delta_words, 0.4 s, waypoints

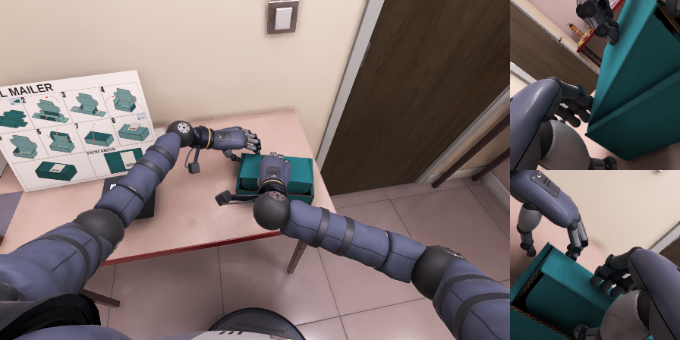R 34 570 382, 4 93 38, 9 -38 92, 50, tips 15 16 124, 21 81 125, 3 81 125, -13 81 121, -27 83 109. L -26 618 499, 40 89 20, -90 43 -7, 52, tips 15 -14 125, 21 -81 125, 4 -80 125, -12 -81 122, -27 -83 109. Base. Head 9 54. Camera 662, 0 81 58, 100 0 0

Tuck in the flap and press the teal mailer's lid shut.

R up 5 near 9 tipnear 21 tipleft 2 close 3t501501501i500499500m500497500r500500500l500500500 L down 1 near 1 tipaway 0 close 1t500500500i500501500m500500500r500500500l500500500 B500500500
